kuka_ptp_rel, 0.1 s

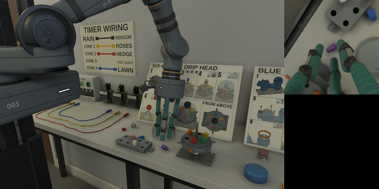R joints -17 -50 54 102 -13 42 -22, 344 340 57, -5 -19 -98, -98 18 2, 32. Torso joints 825. Base. Camera 614 -211 388, -52 81 -28, 85 53 -4

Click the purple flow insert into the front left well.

PTP_REL {A1 0.92, A2 -1.05, A3 -0.48, A4 1.20, A5 1.17, A6 -2.24, A7 -10.51}
